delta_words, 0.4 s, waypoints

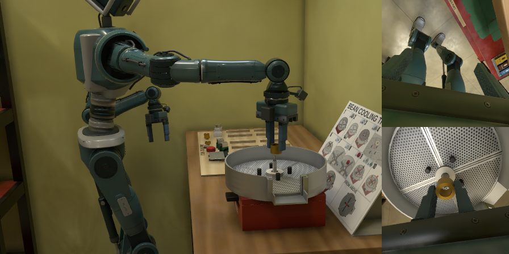R 221 347 1151, -1 100 -1, 61 0 -80, 31. L -170 512 1877, 7 97 -23, 66 -22 -72, 110. Base. Camera 549, -1 24 97, 100 5 0

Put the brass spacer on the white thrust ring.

R left 5 down 2 near 2 cw 1 close 11 L right 0
